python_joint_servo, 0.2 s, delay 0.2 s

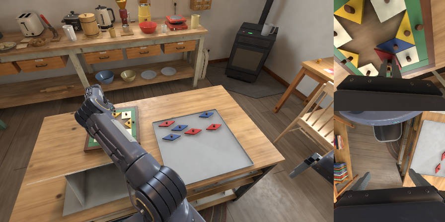R joints -45 24 -4 87 -13 83 45, 377 3 398, 0 0 -100, 0 100 0, 110. L joints 110 60 39 39 -27 62 -48, 9 832 64, 12 10 -99, -66 75 0, 12. Torso joints 587. Base. Head 62 46. Camera 9 72 802, 33 61 -72, 88 -47 0
right.servo_j([-0.792, 0.417, -0.074, 1.523, -0.232, 1.442, 0.778])
right.gripper.move(0.110)
left.servo_j([1.912, 1.051, 0.684, 0.673, -0.479, 1.082, -0.831])
left.gripper.move(0.012)
torso.move(0.587)
base.move(0.000, 0.000, 0.000)
head.move(1.077, 0.802)

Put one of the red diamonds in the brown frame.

left.servo_j([1.903, 1.073, 0.678, 0.659, -0.481, 1.070, -0.836])
left.gripper.move(0.008)
